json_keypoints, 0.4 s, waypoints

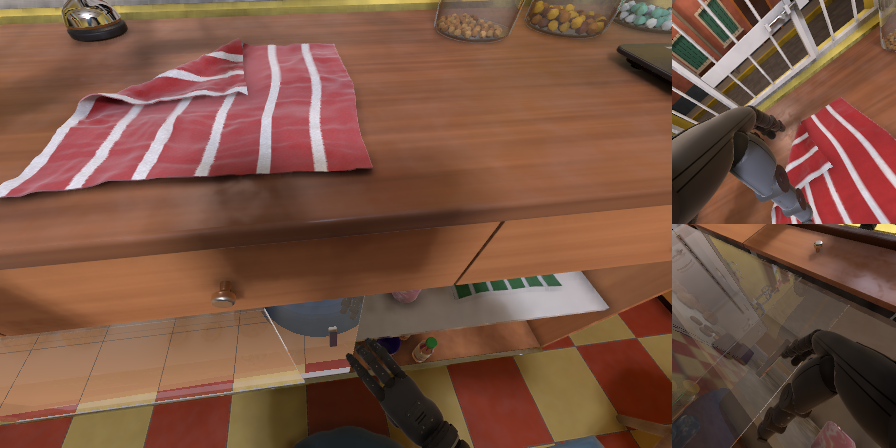R 348 -96 482, 70 31 -64, 53 38 76, 92, tips 17 -8 123, 29 101 125, 6 101 125, -17 101 121. L 586 65 1066, 0 0 -100, -100 0 0, 96, tips 17 13 122, 29 -106 123, 6 -107 125, -18 -107 121. Camera 263 -14 1076, 61 -11 -78, -18 -98 0
{"right": {"points": [264.1, -133.5, 559.0, 318.4, -117.9, 439.3, 377.6, -74.9, 524.1], "thumb": [17.0, -7.5, 123.3], "index": [28.5, 101.0, 125.1], "middle": [5.6, 101.0, 124.8], "ring": [-17.4, 100.8, 121.1]}, "left": {"points": [585.5, 65.3, 1186.0, 527.6, 65.2, 1066.0, 643.6, 65.6, 1066.0], "thumb": [16.9, 12.6, 122.0], "index": [29.1, -106.0, 123.5], "middle": [5.6, -106.9, 124.6], "ring": [-18.0, -107.0, 121.0]}}

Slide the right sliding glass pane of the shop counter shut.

{"right": {"points": [285.6, -94.3, 556.8, 343.1, -85.9, 437.7, 395.4, -30.0, 519.8], "thumb": [16.9, -7.8, 123.1], "index": [28.9, 101.2, 125.0], "middle": [5.6, 101.2, 124.8], "ring": [-17.5, 101.0, 121.1]}, "left": {"points": [585.5, 65.1, 1186.0, 527.5, 65.1, 1066.0, 643.5, 65.5, 1066.0]}}
